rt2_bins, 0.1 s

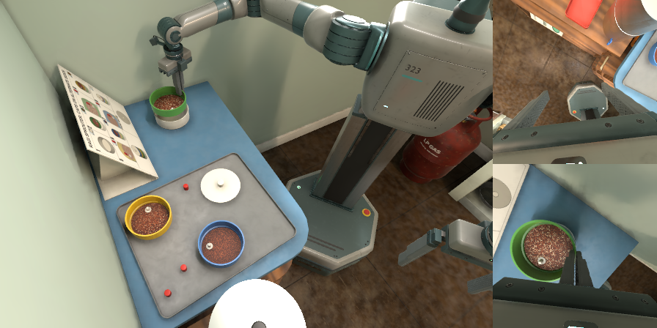R 101 -802 102, 0 0 -100, -97 23 0, 4. L 560 99 319, 0 0 -100, 0 -100 0, 128. Base. Camera 869 -239 902, -55 -18 -81, -38 92 6

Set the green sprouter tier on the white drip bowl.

0 129 128 124 128 128 128 254 128 128 128 128 128 128 0 128 128 128
